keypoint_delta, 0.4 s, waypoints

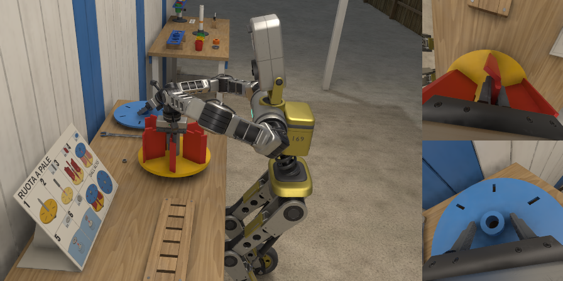R -291 868 1802, -68 67 29, 39 0 92, 74. L -108 772 1289, 0 100 0, -100 0 4, 8. Base. Camera 1766, 3 50 87, 100 -6 0

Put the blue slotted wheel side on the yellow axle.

R500500500515500534485500466 L500500500508500500492500500 B500500500
